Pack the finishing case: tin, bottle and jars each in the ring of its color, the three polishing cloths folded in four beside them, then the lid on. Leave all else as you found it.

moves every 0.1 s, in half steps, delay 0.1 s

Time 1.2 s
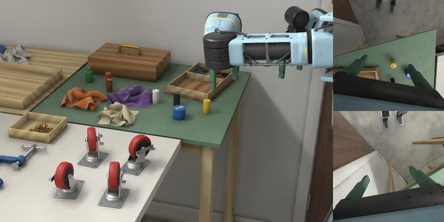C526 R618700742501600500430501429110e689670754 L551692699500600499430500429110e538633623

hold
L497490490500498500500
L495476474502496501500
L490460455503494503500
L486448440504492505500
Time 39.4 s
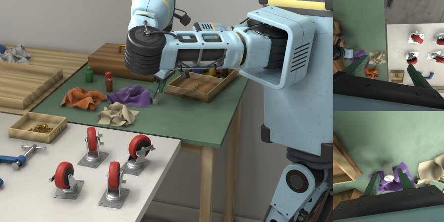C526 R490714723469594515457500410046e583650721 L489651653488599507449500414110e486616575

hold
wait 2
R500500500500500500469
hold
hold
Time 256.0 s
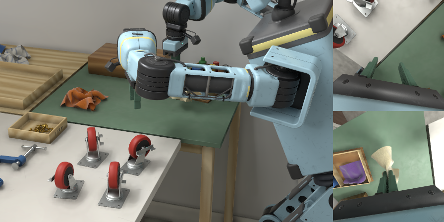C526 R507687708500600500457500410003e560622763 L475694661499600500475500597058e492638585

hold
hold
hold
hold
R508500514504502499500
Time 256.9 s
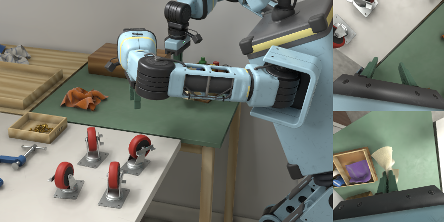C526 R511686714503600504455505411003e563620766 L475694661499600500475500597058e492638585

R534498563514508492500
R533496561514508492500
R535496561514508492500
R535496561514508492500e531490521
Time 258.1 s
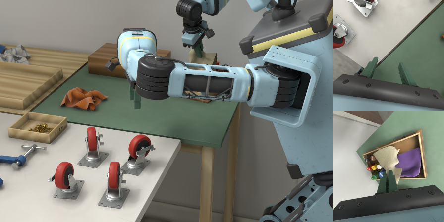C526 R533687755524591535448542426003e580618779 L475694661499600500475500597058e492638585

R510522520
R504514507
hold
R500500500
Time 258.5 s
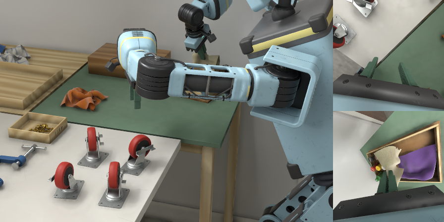C526 R536691760527588538449547428003e582621781 L475694661499600500475500597058e492638585

hold
hold
hold
hold
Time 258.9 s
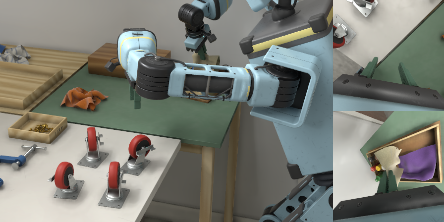C526 R536691760527588538449547428003e582621781 L475694661499600500475500597058e492638585

hold
hold
hold
hold
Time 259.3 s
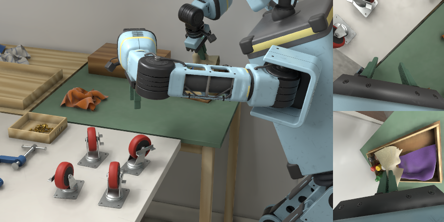C526 R536691760527588538448547428003e582621781 L475694661499600500475500597058e492638585

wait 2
R499502498
R497506497
R496512493
R492520488502500499500
R489524482
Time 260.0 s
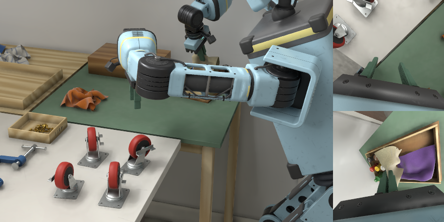C526 R536693760527588538449547428003e581621781 L475694661499600500475500597058e492638585

R487522481
R487520481500498500500
R486520479502496499500
R486520479e472502481
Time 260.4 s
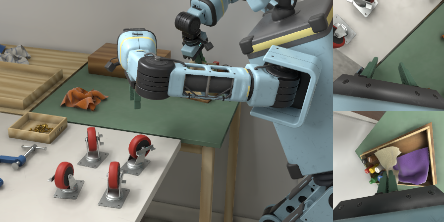C526 R533698756528588539449548428003e576624778 L475694661499600500475500597058e492638585

R486520479502498499500
R487522481
R488524480501498498500
R489522482
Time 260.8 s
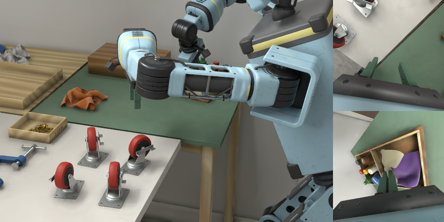C526 R530702751527587541451549428003e570625774 L475694660499600500475500597058e492638585

R489524482500498500500
R489526482500498500500
R490526486502498499500
R490528486500496500500
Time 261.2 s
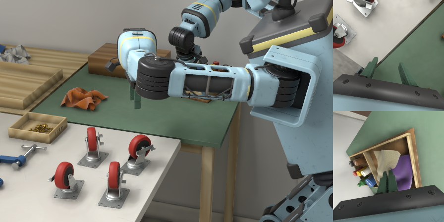C526 R528708747528587541452550427003e565628771 L475694661499600500475500597058e492638585

R490528486
R492528488500498500500
R494522491
R496516495500498500500
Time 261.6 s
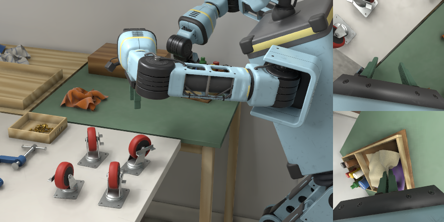C526 R526714744527587542454550427003e561632768 L475694661499600500475500597058e492638585

R498508499
hold
hold
hold
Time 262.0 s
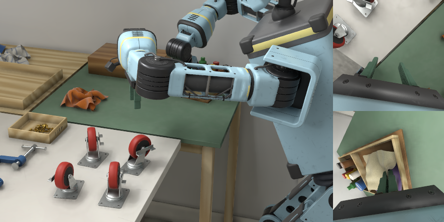C526 R525716743526587542455550426003e560634768 L475694661499600500475500597058e492638585

hold
R502498501500500500515
R504496505
R504494507
R504494507
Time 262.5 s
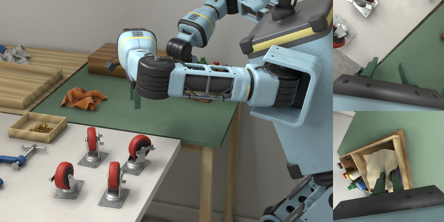C526 R525716744526587542454550426018e561633768 L475694661499600500475500597058e492638585

Re502490499
hold
hold
hold
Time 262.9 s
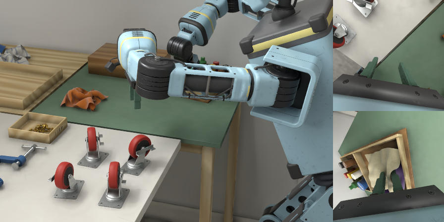C526 R526715745526587542455550426018e561632769 L475694661499600500475500597058e492638585

R497492497
R496482493500500500504
R492474488
R491468484
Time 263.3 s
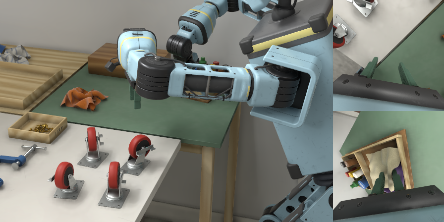C526 R525712744526587542455550426022e561631768 L475694661499600500475500597058e492638585

R492464486499500502500
R494462491497500503505
R499462496493500504500
R502464501489500507503
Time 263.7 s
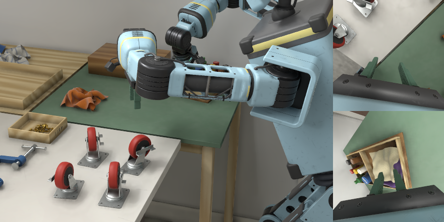C526 R524704741525588541454548425027e561627767 L475694660499600500475500597058e492638585

R503472503489500505500
R503480503493500504500
hold
hold
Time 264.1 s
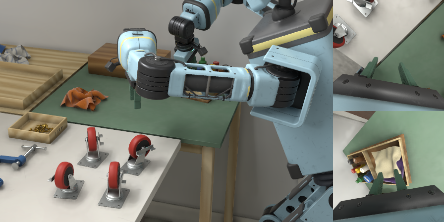C526 R524699741521591535452541422030e567625771 L475694661499600500475500597058e492638585

R498500501
hold
R501500502498500499507
R500504506493500498500
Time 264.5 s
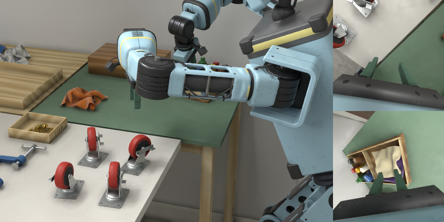C526 R524699742521591535452541422030e567624772 L475694661499600500475500597058e492638585

R496508516484500496514
R494512524475502492500e518518522
R491514529470504489512e521520523
R492512531468502490500
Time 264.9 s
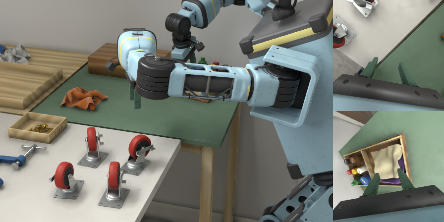C526 R523700746526594521453531418056e570627775 L475694661499600500475500597058e492638585

R492512531466502490513
R492512531467502492500
R494516531469502492504
R495528526472502495500
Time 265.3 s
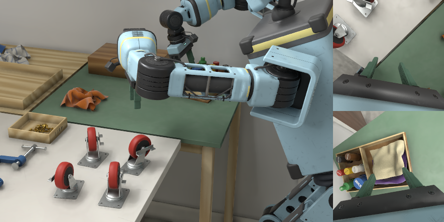C526 R521703753533594497453513413078e574633780 L475694661499600500475500597058e492638585

R499540519477502500500
R501548510486500502500
R499550502495500504500e501522502
R500542500499500502500e496516499
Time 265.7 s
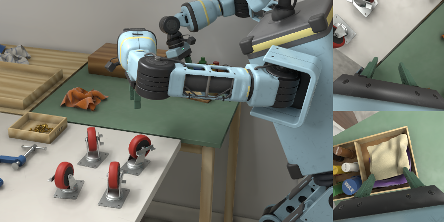C526 R521713756534593482453501412078e575641782 L475694661499600500475500597058e492638585

R500528500e500510500
R500516500
R500504500
hold
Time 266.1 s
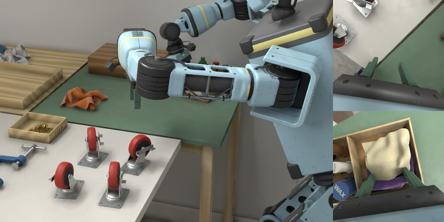C526 R521718756533593482452500412078e575644782 L475694661499600500475500597058e492638585

hold
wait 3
R500480500501500502495
R496456499501500504490
R482434495504500507500
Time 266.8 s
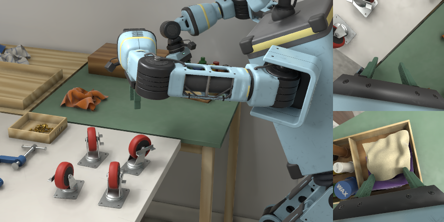C526 R521715756532593483452500412071e575643782 L475694661499600500475500597058e492638585

R467428486508500512500
R447440473511502518500e480460481
R429458461512502522495e462468469
R420468457513502524500e455476463
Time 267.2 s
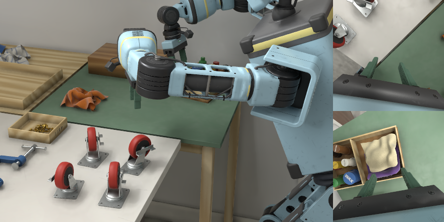C526 R512701752521597489452500412063e574636780 L475694661499600500475500597058e492638585

R418474458513502524497e456480460
R416476459513500525500
R412482460513500525500
R411494464515502525500
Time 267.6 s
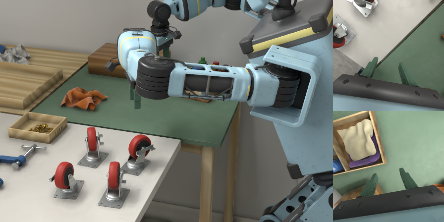C526 R493695742503600498451500413060e564631771 L475694661499600500475500597058e492638585

R408500467515502525500
R407504471513502525500e456500444
R406508474513502525496
R406508474515500525500
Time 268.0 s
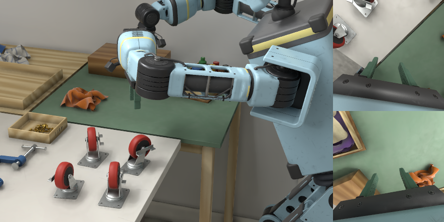C526 R473695735485598509450500414060e554631759 L475694661499600500475500597058e492638585

R410508473513500525500
R428508478510502520500
R451506486508502514500
R476504494
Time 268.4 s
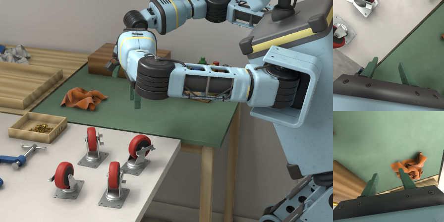C526 R455697730470594518449500414056e545635745 L475694660499600500475500597058e492638585

R494502500
hold
hold
L491502506502492501503
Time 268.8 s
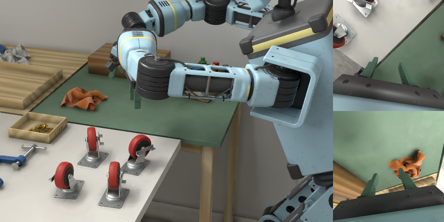C526 R454697729468593519449500414056e544636743 L475694661499600500475500597058e492638585

L483504515503484503497
L478504525505478505500
L473506530508474506497
L469506531508470508500
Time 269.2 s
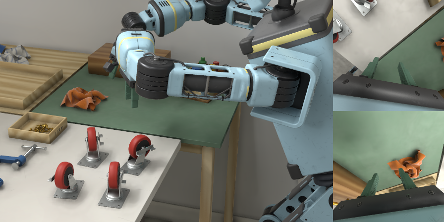C526 R454697730468593519449500414056e544636743 L471695665496600503462496592053e492639587

L467506530508470508500
L467506530506470509500
L469508529506470509496e501496525
L469508531508470508500
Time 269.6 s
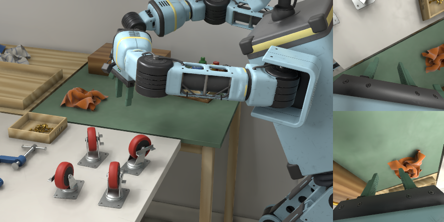C526 R454697730468593519449500414056e544636743 L464696671489599506442488581049e491640592

L469504529508470508500
L469508529508472506500
L469506529508472506496
L469506529508470508500
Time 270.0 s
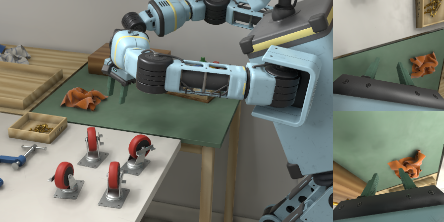C526 R454697730468593519449500414056e544636743 L457698678482598509427481565045e492641599

L469506529508470508500
L469506529506470509500
L469506529506470509496
L469506529508470508500
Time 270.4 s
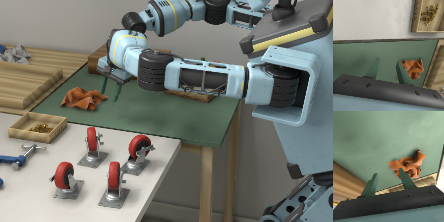C526 R454697730468593519449500414056e544636743 L450699684474596509415473545041e492642606

L468506527508472506500
L475504521505478505500
L483502515504484505500
hold
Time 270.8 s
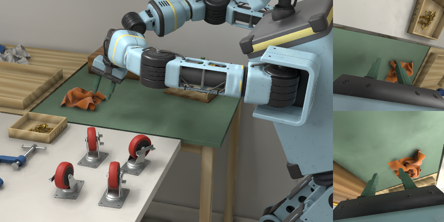C526 R454697730468593519449500414056e544636743 L443700690468594508409467527041e493644614

hold
L500500500
hold
R498502501501498502496
R490512503501496504500
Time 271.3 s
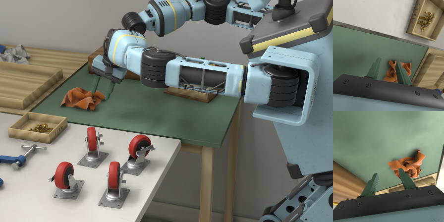C526 R454697730468593519449500414056e544636743 L443700690467594508409466525041e494644616

R483526505503494503490
R472542505504490505500
R467550507505488509494
R465554508505488511500
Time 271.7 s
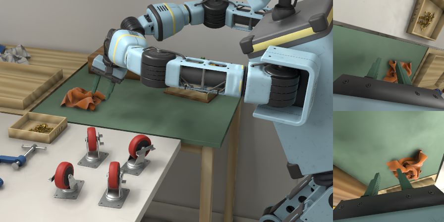C526 R450702730464592519453500412045e543640741 L443700690467594508409466525041e494644616

R465552508505488511497
R471542506504488507500
R480528503502492506500
R490512501
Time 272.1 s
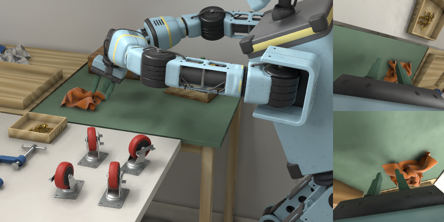C526 R443713732457588518462500408036e541650736 L443700690467594508409466525041e494644616

hold
hold
hold
R500502500502506501500
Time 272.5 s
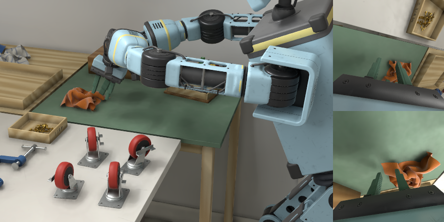C526 R442715732455588518463500407036e541651735 L443700690467594508409466525041e494644616

R499506498502512501503
R499508496501520502503
R499510496501524504494e490504472
R498514494501524504500e492506465 Le500492500
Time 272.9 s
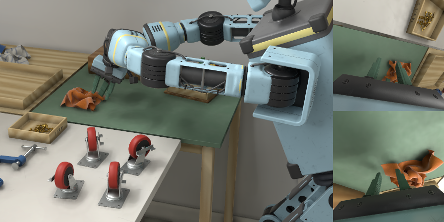C526 R441716732456587524453500412038e540652732 L443700690467594508409466525041e494644616

R497514497501520502500
R498516499501512502500
R499518498502506499500
R498512501
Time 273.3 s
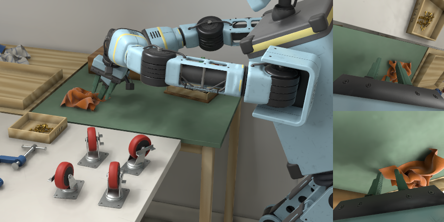C526 R441720731458586529442500418033e539655725 L443700690467594508409466525041e494643616

R498508501500500500500
R500506500
hold
hold
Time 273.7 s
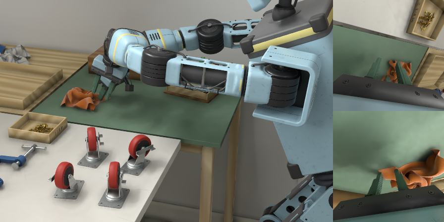C526 R441720731458586530442500419033e539657723 L443700690467594508409466525041e494643616

R500506500500500500495
hold
hold
hold
R500506500498500499497
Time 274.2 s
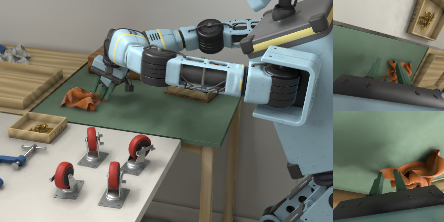C526 R441720731458585531441500419028e538656723 L443700690467594508409466525041e494643616

hold
R499506498500498500500
hold
R500506500500500500497
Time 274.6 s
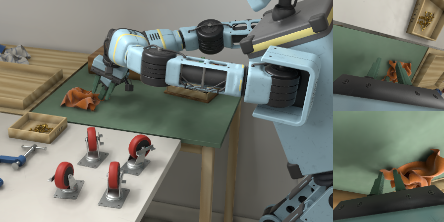C526 R441720731458586530442500419026e538657723 L443700690467594508409466525041e494643616

hold
hold
hold
R500506500498500499497
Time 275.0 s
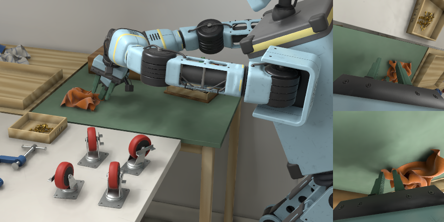C526 R441720731458585531442500419023e538657723 L443700690467594508409466525041e494643616

hold
hold
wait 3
R499506498500500500495
R499504498500500500490
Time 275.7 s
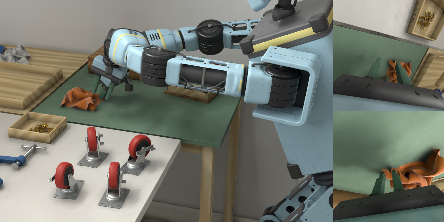C526 R441720731458586530441500419020e538657722 L443700690467594508409466525041e494643616

R500504500500498500490
hold
hold
hold
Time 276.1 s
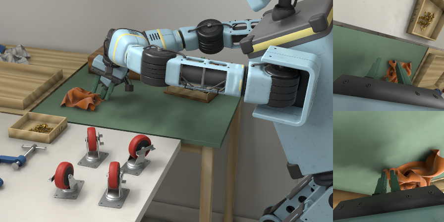C526 R440720731458585530442500419011e538657723 L443700690467594508409466525041e494643616

R500504500500500500497
R500504500500500500506
R502504501499500498503
hold
